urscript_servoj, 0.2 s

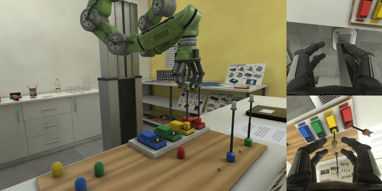R joints -22 -32 69 73 124 143 81, 396 -72 983, 0 0 -100, 42 91 0, 35, tips 18 -26 146, 18 26 147, -18 25 146, -18 -26 147. L joints -8 -66 52 123 54 -140 150, 221 180 994, 0 0 -100, -4 -100 0, 49, tips 18 33 147, 18 -32 147, -18 -32 147, -18 32 147. Torso joints 833. Base. Camera 727 -676 1057, -68 71 -17, 72 69 -3
servoj([-0.3769, -0.5577, 1.1990, 1.2819, 2.1695, 2.4877, 1.4083]) # right
rq_move(183) # right
set_thumb([0.018, -0.026, 0.146]) # right
set_index([0.018, 0.026, 0.147]) # right
set_middle([-0.018, 0.025, 0.146]) # right
set_ring([-0.018, -0.026, 0.147]) # right
servoj([-0.1328, -1.1505, 0.9054, 2.1519, 0.9414, -2.4486, 2.6109]) # left
rq_move(155) # left
set_thumb([0.018, 0.033, 0.147]) # left
set_index([0.018, -0.032, 0.147]) # left
set_middle([-0.018, -0.032, 0.147]) # left
set_ring([-0.018, 0.032, 0.147]) # left
set_torso([0.833])
set_base([0.000, 0.000, 0.0000])

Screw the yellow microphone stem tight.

servoj([-0.3842, -0.6062, 1.2811, 1.2187, 2.2106, 2.4319, 0.9513]) # right
set_middle([-0.018, 0.026, 0.146]) # right
servoj([-0.1328, -1.1510, 0.9064, 2.1507, 0.9425, -2.4493, 2.6114]) # left
set_base([0.000, 0.000, 0.0001])
